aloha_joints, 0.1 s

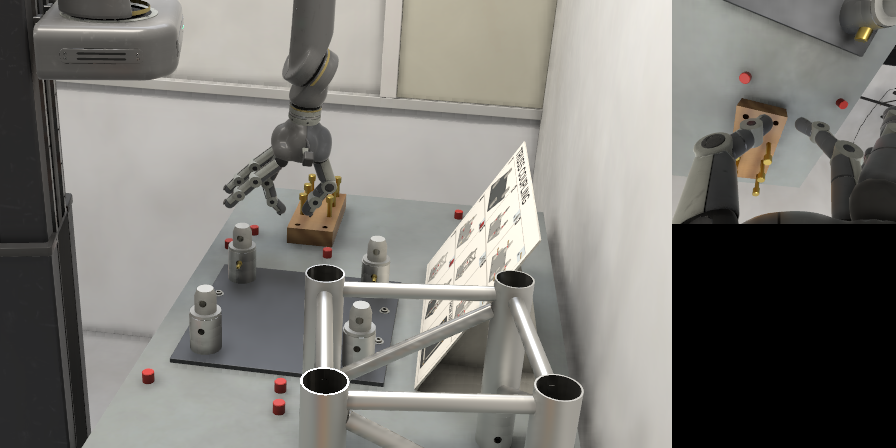R joints -28 58 -3 126 102 10 99, 366 170 91, -8 7 -99, -100 0 8, 30, tips 0 -28 176, 30 125 157, 0 25 178, -30 125 157. Torso joints 984. Base. Camera 237 -1446 775, 12 91 -41, 99 -11 4
[-0.491, 1.015, -0.059, 2.203, 1.784, 0.178, 1.726, 0.20, 0.000, -0.028, 0.176, 0.030, 0.125, 0.157, 0.000, 0.025, 0.178, -0.030, 0.125, 0.157, 0.984, 0.000, 0.000, 0.000]

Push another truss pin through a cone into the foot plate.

[-0.366, 1.006, -0.021, 2.171, 1.615, 0.304, 1.651, 0.20, 0.000, -0.028, 0.176, 0.030, 0.125, 0.157, 0.000, 0.025, 0.178, -0.030, 0.125, 0.157, 0.984, 0.000, 0.000, 0.000]
